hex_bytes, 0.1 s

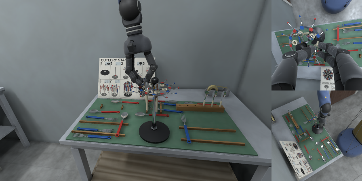R 21 220 545, 15 99 -8, -93 17 32, 7, tips 0 -15 177, 15 14 178, -15 14 178. Base. Camera 504, -2 44 90, 100 5 0

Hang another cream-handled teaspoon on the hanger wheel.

800800800800800800F3A800800800800800800800800800800800800
